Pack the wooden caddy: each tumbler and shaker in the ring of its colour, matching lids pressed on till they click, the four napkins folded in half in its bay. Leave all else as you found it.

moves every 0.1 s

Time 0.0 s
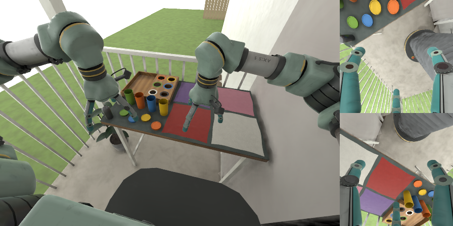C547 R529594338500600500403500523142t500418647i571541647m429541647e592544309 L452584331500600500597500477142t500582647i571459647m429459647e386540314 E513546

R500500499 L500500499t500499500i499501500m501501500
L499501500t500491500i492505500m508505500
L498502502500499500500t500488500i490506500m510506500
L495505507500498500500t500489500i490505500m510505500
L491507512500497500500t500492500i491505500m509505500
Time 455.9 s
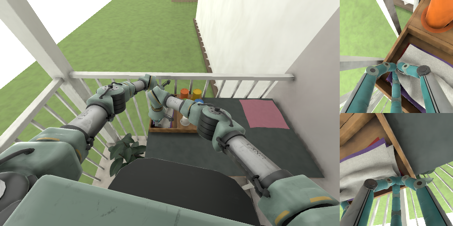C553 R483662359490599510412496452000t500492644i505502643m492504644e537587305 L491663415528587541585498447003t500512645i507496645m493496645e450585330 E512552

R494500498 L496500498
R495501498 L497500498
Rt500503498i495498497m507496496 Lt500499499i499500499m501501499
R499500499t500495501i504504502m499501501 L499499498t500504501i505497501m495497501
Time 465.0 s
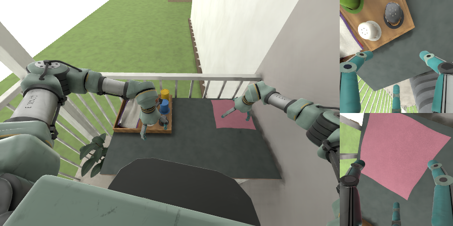C552 R600654375505596529485529406142t500418647i571541646m429541647e610575293 L477639336500600500600500501114t500565647i556468647m444468647e410560330 E511552

hold
hold
hold
hold
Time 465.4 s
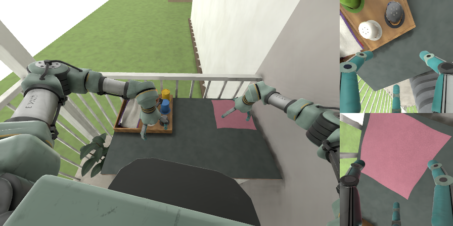C552 R601655374505596529485529406142t500418647i571541646m429541647e611575292 L478640335500600500600500501114t500565647i556468647m444468647e411561328 E512552

hold
hold
hold
hold
hold
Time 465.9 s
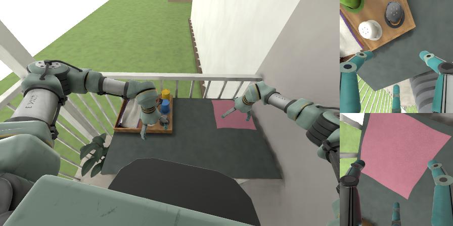C552 R601655374505596529485529406142t500418647i571541646m429541647e611575292 L478640335500600500600500501114t500565647i556468647m444468647e411561328 E512552

Rt500499500i501500500m499500500
Rt500493496i507504496m493504496
Rt500483489i516509490m485509490
Rt500477483i521512485m479512485
Rt500480484i518511485m481511485
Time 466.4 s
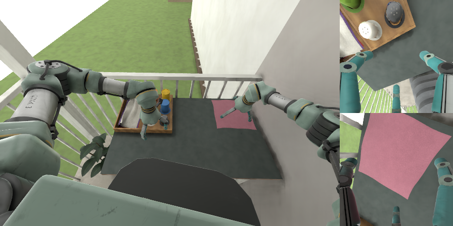C552 R601655374505596529485529406142t500402637i584549639m416549639e611575292 L478640335500600500600500501114t500565647i556468647m444468647e411561328 E512552

Rt500489490
hold
hold
hold
R500502499
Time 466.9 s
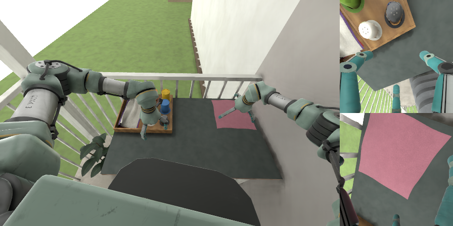C552 R601655374505596529485529406142t500391627i594555630m404555629e611575292 L478640335500600500600500501114t500565647i556468647m444468647e411561328 E512552

R502504500501499500500
R504509502501497500500
R506513504501496500500
R508519506502495500500
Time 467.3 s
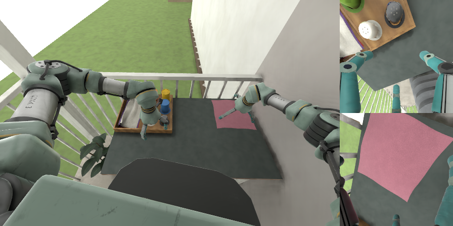C552 R602657375504595529487530405142t500391627i594555630m404555629e610577292 L478640335500600500600500501114t500565647i556468647m444468647e411561328 E512552

R510523506503494500500
R510526507503494500500
R510527506502495500500
R508524505
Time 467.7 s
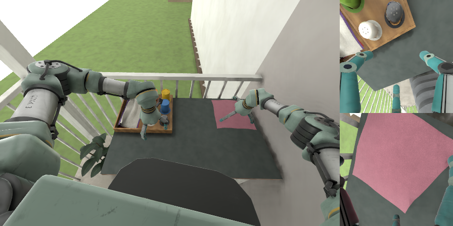C552 R605666378501595532494532405142t500391627i594555630m404555629e604584293 L478640335500600500600500501114t500565647i556468647m444468647e411561328 E512552

R505521502
R503514501
R501510500
hold
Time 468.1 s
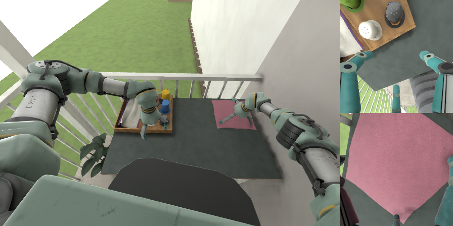C552 R607672379501595532495532405142t500391627i594555630m404555629e598588296 L478640335500600500600500501114t500565647i556468647m444468647e411561328 E512552

hold
hold
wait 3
R501499498
hold
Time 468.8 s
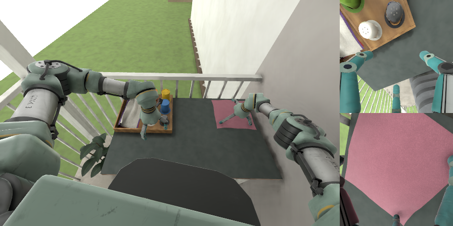C552 R607673379501595532495532406142t500391627i594555630m404555629e597588296 L478640335500600500600500501114t500565647i556468647m444468647e411561328 E512552

hold
hold
hold
R500502498
R500504498
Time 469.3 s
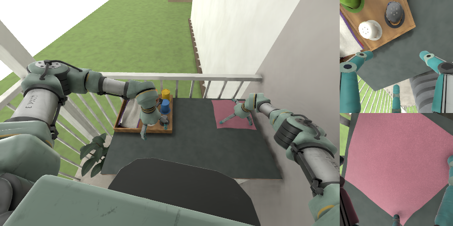C552 R607673379501595532495532406142t500391627i594555630m404555629e597588296 L478640335500600500600500501114t500565647i556468647m444468647e411561328 E512552

R499505498
R499505499
R499506499i502500499
hold
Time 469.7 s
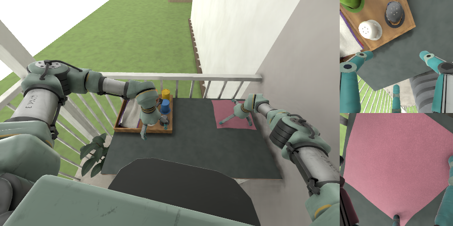C552 R608674379502595532495532405142t500391627i595555629m404556628e595589297 L478640335500600500600500501114t500565647i556468647m444468647e411561329 E512552

hold
Rm501499500
hold
hold
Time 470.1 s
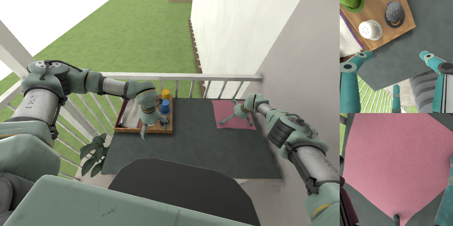C552 R607674379501595531495531405142t500391627i597555627m405555629e594589298 L478640335500600500600500501114t500565647i556468647m444468647e412561329 E512552

R500504498
Ri498501501
R500505498i497501501
R500505497i497501502
R499505496501501499500i497501502m499501499
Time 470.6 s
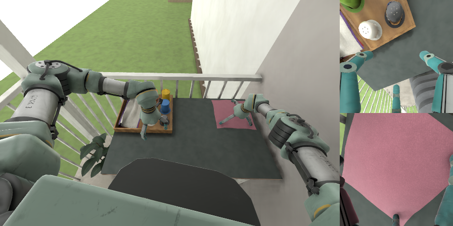C552 R607674379501595531495531405142t500391627i597554628m405554629e594589297 L478640335500600500600500501114t500565647i556468647m444468647e412561329 E512552

R499505494501502499500
R498505492500502499500i496501502
R496505489500503499500i496502502m500503499
R495506488499503500500
